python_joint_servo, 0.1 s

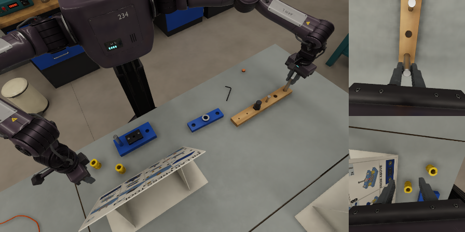R joints 117 55 -129 102 -71 12 26, 479 -312 168, 0 0 -100, -95 -30 0, 52. L joints 93 60 -129 36 -68 29 -14, 450 670 100, 0 0 -100, -100 -9 0, 18. Torso joints 822. Base. Camera 817 -53 856, -51 16 -85, 43 90 -9
right.servo_j([2.047, 0.957, -2.245, 1.774, -1.244, 0.205, 0.458])
right.gripper.move(0.052)
left.servo_j([1.624, 1.055, -2.247, 0.620, -1.190, 0.512, -0.253])
left.gripper.move(0.018)
torso.move(0.822)
base.move(0.000, 0.000, 0.000)

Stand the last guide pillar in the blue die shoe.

left.servo_j([1.624, 1.056, -2.247, 0.622, -1.190, 0.511, -0.252])
left.gripper.move(0.000)
